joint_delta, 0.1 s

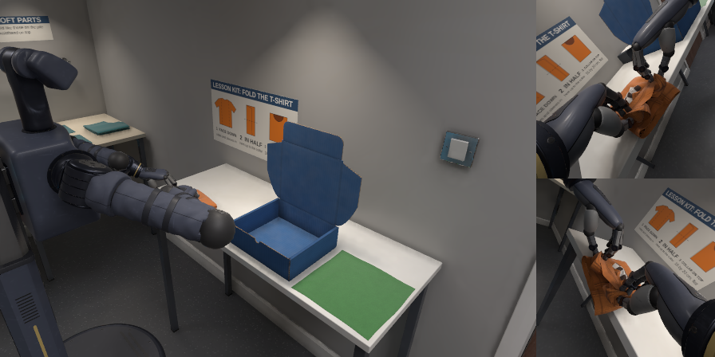R joints 65 55 -97 136 6 -46 70, 423 -62 864, 28 25 -93, 71 60 37, 8, tips 15 36 124, 21 59 125, 4 59 125, -13 60 121, -28 60 109. L joints 48 54 -76 135 14 -49 55, 430 58 865, 28 -24 -93, -71 60 -37, 9, tips 15 -36 124, 21 -59 125, 4 -59 125, -13 -60 122, -28 -61 109. Torso joints 646. Base. Camera -173 -1077 1549, 64 63 -44, 71 -71 1

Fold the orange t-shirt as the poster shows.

R518488496502541470491510t500493501i500504500m500503500r500504500l500505500 L518489492502522464500511t499507501i500496501m500496501r500496500l500495500 B500500500
